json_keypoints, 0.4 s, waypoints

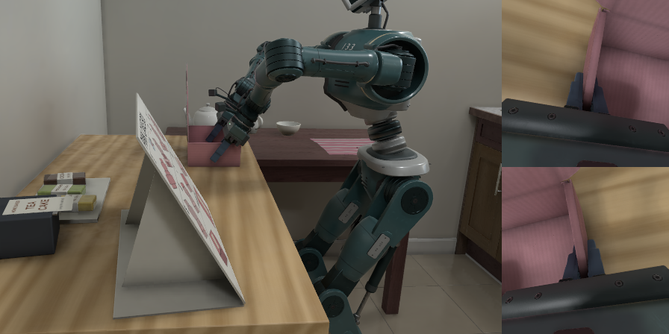R 502 -191 34, 58 -1 -82, 1 -100 2, 9. L 494 39 31, 59 -1 -80, 0 -100 1, 9. Base. Camera 552 1415 405, -12 -95 -28, -99 11 3
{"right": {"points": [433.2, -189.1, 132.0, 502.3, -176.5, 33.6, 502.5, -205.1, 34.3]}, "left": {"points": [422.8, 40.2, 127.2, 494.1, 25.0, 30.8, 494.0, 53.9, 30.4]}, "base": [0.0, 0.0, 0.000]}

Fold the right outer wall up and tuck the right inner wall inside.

{"right": {"points": [434.9, -194.8, 119.3, 503.6, -177.5, 20.0, 504.2, -221.1, 22.4]}, "left": {"points": [421.8, 41.7, 121.1, 493.1, 31.7, 24.6, 493.1, 52.2, 24.6]}, "base": [0.0, -0.1, 0.000]}
